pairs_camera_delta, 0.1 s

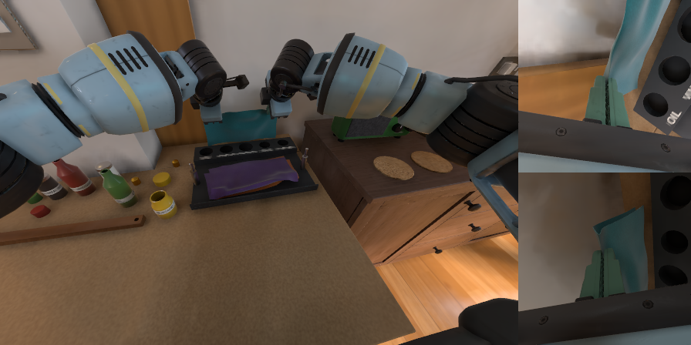R 36 -200 552, -15 5 99, 14 99 -2, 2. L -137 -178 525, -15 5 99, 14 99 -3, 2. Base. Head -11 43. Camera 368, 0 -73 -68

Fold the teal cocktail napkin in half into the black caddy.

R: position x=+1 y=+4 z=+3 grip=-2 | L: position x=+0 y=+4 z=+3 grip=-1
